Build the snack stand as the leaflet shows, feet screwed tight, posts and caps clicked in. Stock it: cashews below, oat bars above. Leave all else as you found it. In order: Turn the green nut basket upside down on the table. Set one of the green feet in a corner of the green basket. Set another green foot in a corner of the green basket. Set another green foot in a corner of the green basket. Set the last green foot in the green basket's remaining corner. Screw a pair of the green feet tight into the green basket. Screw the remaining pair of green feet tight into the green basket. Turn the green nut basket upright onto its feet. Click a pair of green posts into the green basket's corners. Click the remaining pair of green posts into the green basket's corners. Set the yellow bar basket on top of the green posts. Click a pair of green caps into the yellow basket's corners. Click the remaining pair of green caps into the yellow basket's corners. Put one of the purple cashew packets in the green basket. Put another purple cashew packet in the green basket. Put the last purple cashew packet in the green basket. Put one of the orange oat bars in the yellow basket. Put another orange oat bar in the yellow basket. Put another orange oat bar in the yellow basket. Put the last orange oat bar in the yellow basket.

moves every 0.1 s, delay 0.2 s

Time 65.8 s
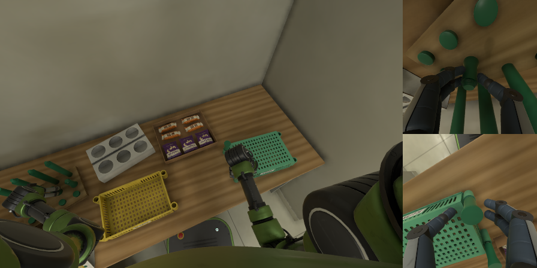C559 R547721320493600501400493497052t500465645i512534646m488534646e558658237 L319729300501594534400500504019t500520645i512484647m488484647e413654249

L509467496499501498500
R501499499 L521463493498501494500
R501495499 L540467490497502489500
R501489499 L559475489495501484500t500483493i500513495m500517493
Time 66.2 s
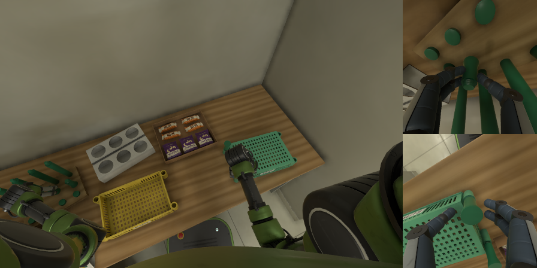C559 R547721320493600501400493497053t500465645i512534646m488534646e558658237 L321721299503594533400502505019t500520645i512484647m488484647e416655247

R501480499 L572482494494500480500t500480492i500515494m500518492
R500472500500500502500 L578486501494498478500t500478491i500517493m500520491
R492467503500498508500 L579489510494495477500
R483466507499496516500 L579491517494493477500
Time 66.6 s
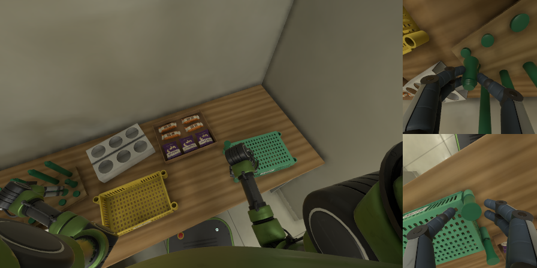C559 R547716321493600501400493497053t500465645i512534646m488534646e557658237 L341714298521594528402521504018t500519645i512484646m488485647e425657245

R471471513498494525500 L577492522495491476500
R463478519497492531500 L576492526495489476500
R456488524496491533500 L576493529496487475500
R453495526496490533500 L575493531496484474500
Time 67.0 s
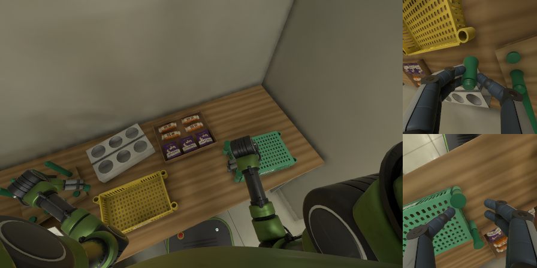C559 R538707324471596498405470492053t500465645i512534646m488534646e555659240 L366711304542587526411544494018t500519645i512484646m488485646e431659244

R450502524496490532500 L575493532497482472500
R449505522495491531500 L574493532498480471500
R447506518495491530500 L575493530500478468500
R446505516494492529500 L576493528501476466500
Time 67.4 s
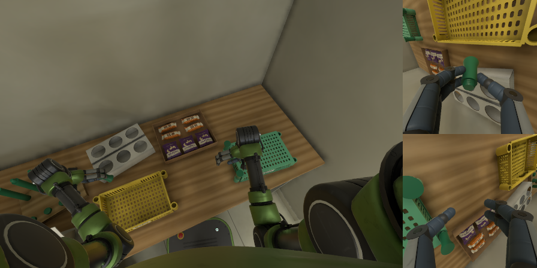C559 R521706331440579488422439485053t500465645i512534646m488534646e553660250 L390709314559573533430567477018t500519645i512484646m488485646e435659243

R444504514494492529500 L577494524502476464500
R444503512494493530500 L579494520503477463500
R443501512495493531500 L580496517503480464500
R443500512495494532500 L580497516504484466500
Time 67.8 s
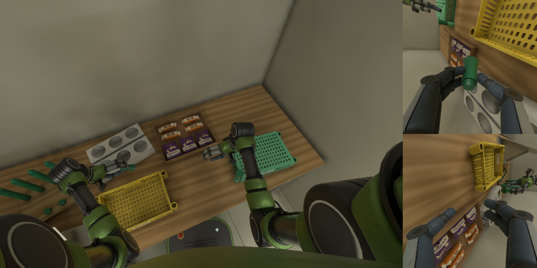C559 R503707336420555476447416484053t500465645i512534646m488534646e551659261 L415706324571548551466587465018t500519645i512484646m488485646e441660239

R444500515495495533500 L580500518503490471500
R447500517495496534500 L577502521503495476500
R455501516496497530500 L568504521502498482500
R466501514498498523500 L555504519501500487500
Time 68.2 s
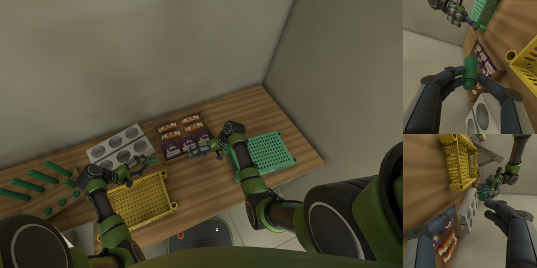C559 R484706341408521468482403487053t500465645i512534646m488534646e548657274 L440705330575521562501594466018t500519645i512484646m488485646e446660232

R480501508499499514500 L536503512500501492500
R490500503
hold
Lt500485494i500512495m500516493
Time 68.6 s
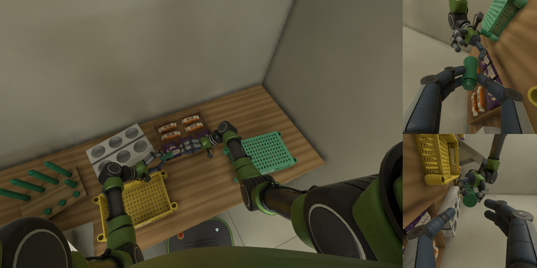C559 R476706344406501465503401489053t500465645i512534646m488534646e546654283 L454706335577512562512594467018t500519645i512484646m488485646e446660231

Lt500486495i500511496
L501500500
Lm500515494
hold
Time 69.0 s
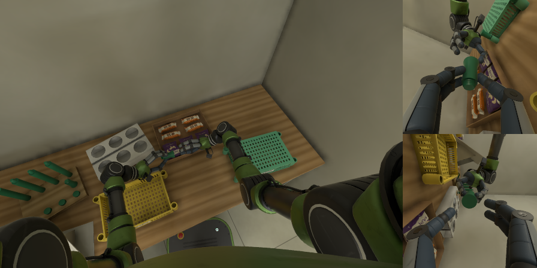C559 R476706344406501466503401489053t500465645i512534646m488534646e546654284 L455706335578512562512593467018t500520645i512484646m488485646e445660232

R500500499
hold
hold
R500499499
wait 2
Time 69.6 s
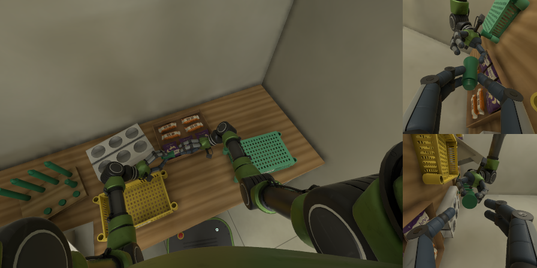C559 R475706344406501466503401489053t500465645i512534646m488534646e546654284 L455706336578512562512593467019t500520645i512484646m488485646e445660232

R494501497499499502500
R487502494498498504500
R479503491498497505500
R474502489498497505500t500504500i500496500m500496500
R475501490t500505500
R479500491i500496500m500496500
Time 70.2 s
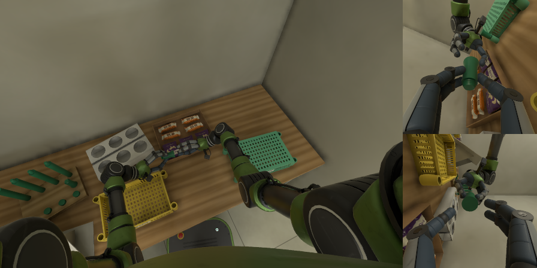C559 R471707342407497464507401491053t500465645i512534646m488534646e543653286 L455706336578512562512593467019t500520645i512484646m488485646e445660232

R487499494t500505500i500496500m500496500
Rt500505500i500496500m500496500
Ri500496500m500496500
Rt500504500i500496500m500496500
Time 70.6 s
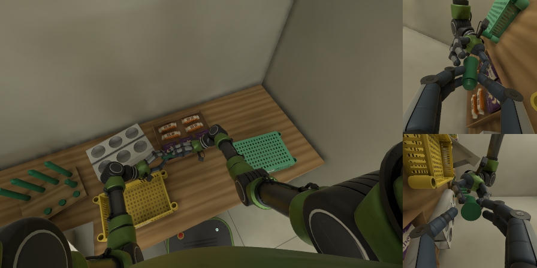C559 R465707340408494462509401492042t500471645i512529646m488529646e542652287 L455706335578512562512593467019t500520645i512484646m488485646e446660231

Rt500504500i500496500m500496500
Rt500504500i500496500m500496500
Rt500504500i500496500m500496500
Rt500504500i500496500m500496500 Lt500489497i500508497m500512495
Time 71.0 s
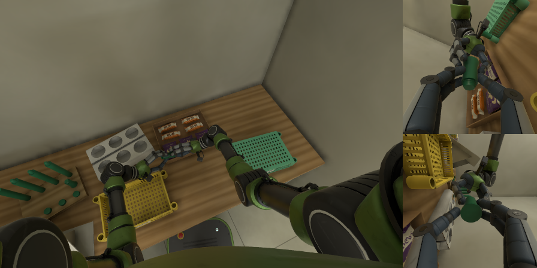C559 R464707340408494462509401492032t500476645i512524646m488524646e541652287 L455706335578512562512593467019t500520645i512484646m488485646e445660231

Rt500504500i500496500m500496500 Lt500496499i500503499m500504499
Rt500499500i500496500m500496500 Lt500501500i500499500m500499500
Rt500501500i500499500m500501500 Lt500502500i500498500m500498500
Rt500510497i500494498m500495498 Lt500503500i500497500m500497500
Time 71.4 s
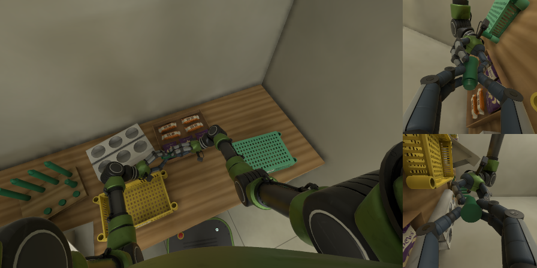C559 R464707340407494462509401492025t500479645i512521647m488521646e542653286 L455706336578512562512593467020t500521645i512484647m488484647e445660232

Rt500519493i500488496m500488496 Lt500503500i500496500m500496500
Rt500523490i500483494m500483494 Lt500511500i500487500m500486500
Ri500483493 Lt500508500m500488500
Ri500481493m500482494
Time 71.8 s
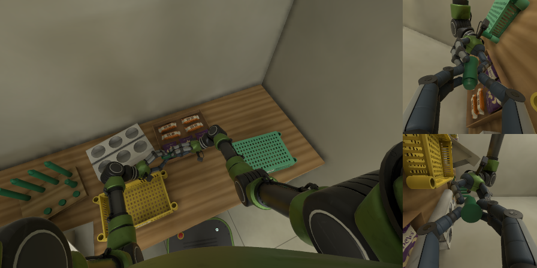C559 R464707340407494462509401492021t500482645i512520646m488520646e542653286 L455706336578512562512593467028t500525645i512480647m488480647e445660232

hold
hold
hold
R508500502 L496499495
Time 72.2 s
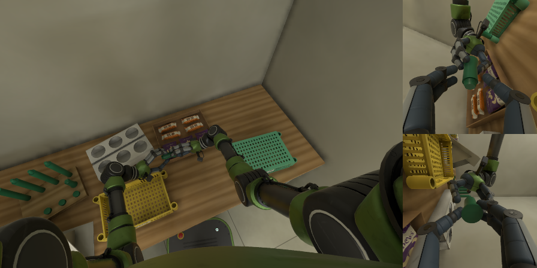C559 R464707340407494462509401492020t500482644i512520646m488519646e542653286 L455706336578512562512593467046t500532645i512469647m488469647e445660232

R517500505501500500500 L489498491
R534500511503499498500 L477497487499500503500
R550499517507499495500 L465497484497500507500
R564498522510498491500 L451498484494500512500
R572496524512497489500 L441499485491500517500
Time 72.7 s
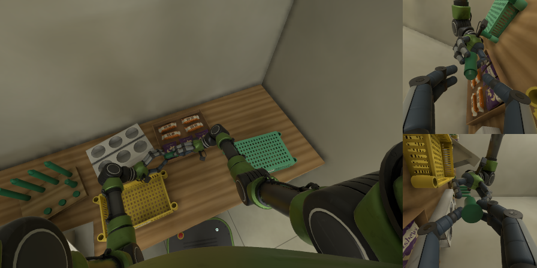C559 R471707342408496462508401491020t500482644i512520646m488519646e544652287 L451706333577513562511593466046t500532645i512469647m488469647e446660231

R576494525513497487500 L435499487489500521500
R578492526514496486500 L432500487488501523500
R578490526514496484500 L430500488488500523500
R578489526514495483500 L430500488488500523500
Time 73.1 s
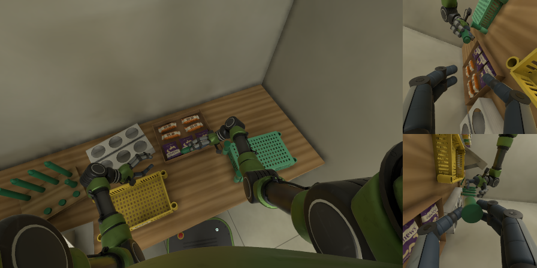C559 R493706350409512460497403478020t500482644i512520646m488519646e551653288 L432706328573533560494590457046t500532645i512469647m488469647e444660235

R578488526514495482500 L430500488488500523500
R578487525513494481500 L431500488487501524500
R578488524513493480500 L431500488487501524500
R578489523513492478500 L431500488487501524500
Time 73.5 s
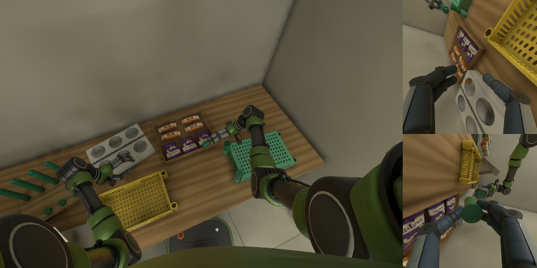C559 R518704359415534460481409462020t500482644i512520646m488519646e556651291 L410707324562557553473580446046t500532645i512469647m488469647e438659241

R579492522513492477500 L431500487488500524500
R579494521513492477500 L431500488488500524500
R579496520513492476500 L431500488488500524500
R579498519513492476500 L431501488488501524500
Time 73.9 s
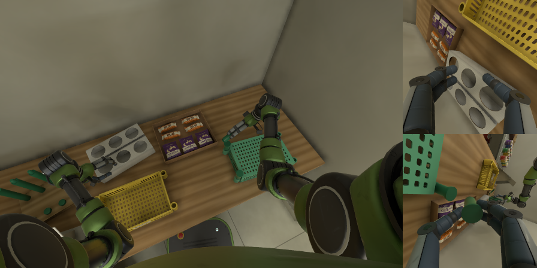C559 R543702367429558460465422448020t500482644i512520646m488519646e561649295 L387708320545578544454562436046t500532645i512469647m488469647e431658247

R579500518513493475500 L432501488487501523500
R579503518514493475500 L432501489487501524500
R579503519515494475500 L432501489488500524500
R578504519515494474500 L432502488488500524500
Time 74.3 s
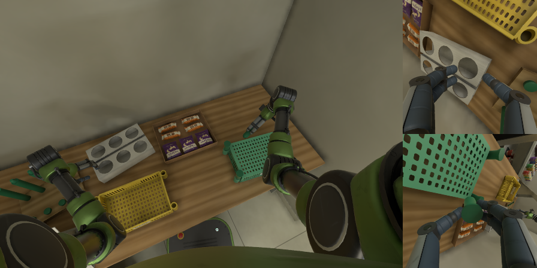C559 R569702374450579465452441435020t500482644i512520646m488519646e566647298 L365709315524592532441540430046t500532645i512469647m488469647e425656252

R578503520516495474500 L433502488488500524500
R575503521517496474500 L437504490489501522500
R566506520516497476500t500519492m500482493 L452512492491501517500
R553511517513497480500 L469521495494501511500
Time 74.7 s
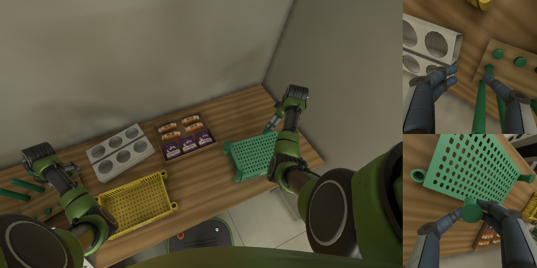C559 R594704380476594478443468424020t500482644i512520646m488519646e569646298 L343710311500598519434514426046t500532645i512469647m488469647e419654257

R534518511509498487500 L485524498
R518520506 L494522499
R507516502 L498514500500500502500
R502509500501500498500
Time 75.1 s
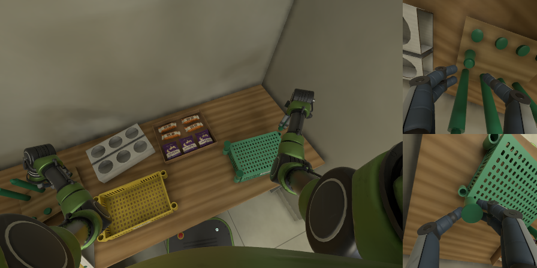C559 R611708386495599490441489420020t500482644i512520646m488519646e571646297 L333716309489599512433501426046t500532645i512469647m488469647e416652259

hold
L501501499
hold
hold
